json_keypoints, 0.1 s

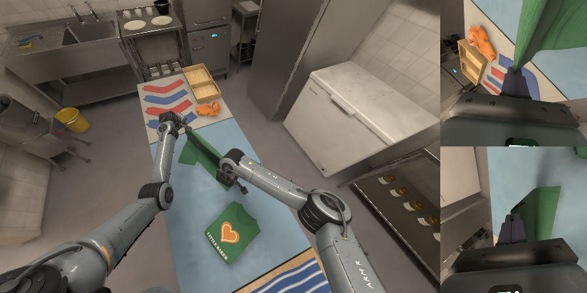R 502 17 196, 47 -15 -87, -77 41 -49, 5. L 708 405 198, 55 4 -84, -77 41 -48, 5. Base. Head 17 60. Camera 224 20 919, 48 15 -87, 30 -95 0
{"right": {"points": [446.0, 34.6, 300.5, 511.8, 11.9, 202.0, 492.7, 21.9, 190.0]}, "left": {"points": [642.1, 399.7, 298.2, 698.1, 409.8, 191.8, 717.1, 399.7, 203.7]}, "base": [0.0, 0.0, 0.000], "head": [0.302, 1.049]}

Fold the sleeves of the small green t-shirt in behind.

{"right": {"points": [439.1, 39.0, 296.8, 503.4, 17.1, 197.4, 488.0, 25.3, 187.6]}, "left": {"points": [634.9, 404.3, 294.3, 693.3, 413.2, 189.3, 708.7, 405.0, 199.1]}}
